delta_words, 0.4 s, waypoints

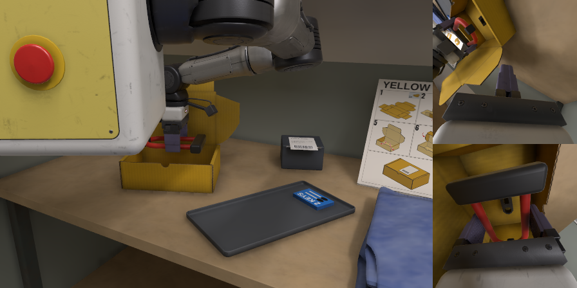R -109 306 946, 0 100 0, -12 0 -99, 82. L -328 250 1058, 70 71 -8, -46 54 71, 0. Base. Camera 417, 0 31 95, 100 1 0

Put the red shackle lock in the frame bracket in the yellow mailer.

R down 75 tipaway 0 close 12 L right 0 B500500500
